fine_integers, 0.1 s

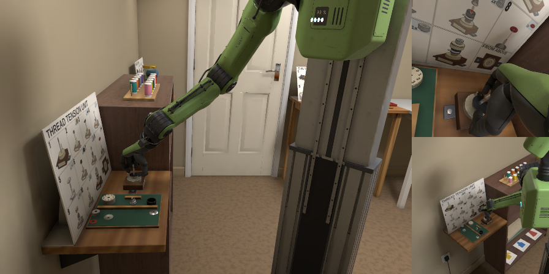R 309 -507 39, 0 3 -100, 21 -98 -3, 21, tips 17 22 107, 16 72 108, 7 43 73, -10 40 66. Base. Camera 848 272 516, -71 -61 -34, -66 75 4
30877,-50663,3852,-30980,-3249,-35,2109,1705,2184,10677,1649,7240,10813,653,4345,7342,-988,4014,6557,0,0,0

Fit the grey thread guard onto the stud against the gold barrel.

30697,-50598,4133,-31004,-2978,-39,2105,1701,2192,10676,1632,7245,10805,654,4403,7305,-992,4017,6603,0,0,0
